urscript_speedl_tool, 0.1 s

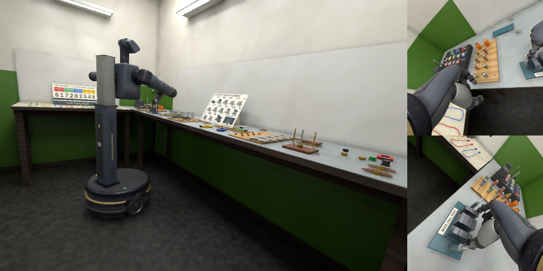R -536 138 2115, -2 100 0, -71 -2 70, 54, tips 15 2 125, 15 96 126, 7 45 63, -10 42 56, -22 42 51. L -781 -2 2173, 0 100 0, -42 0 -91, 19, tips 15 -23 124, 15 -71 125, 7 -44 75, -10 -40 66, -22 -39 60. Base. Camera 1025, 2 19 98, 100 -8 0

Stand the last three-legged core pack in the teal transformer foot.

speedl(in_tool([0.000, 0.000, 0.000, 0.00, 0.00, 0.00]), a=5) # right
rq_move(127) # right
set_thumb([-0.010, -0.106, -0.005]) # right
set_index([0.000, 0.096, -0.015]) # right
set_middle([0.000, 0.000, 0.000]) # right
set_ring([0.000, -0.009, 0.000]) # right
set_little([0.000, 0.000, 0.000]) # right
speedl(in_tool([0.000, 0.000, 0.000, 0.00, 0.00, 0.00]), a=5) # left
rq_move(204) # left
set_thumb([0.000, 0.000, 0.000]) # left
set_index([0.000, 0.000, 0.000]) # left
set_middle([0.000, 0.000, 0.000]) # left
set_ring([0.000, 0.000, 0.000]) # left
set_little([0.000, 0.000, 0.000]) # left
set_base([0.000, 0.000, 0.00])
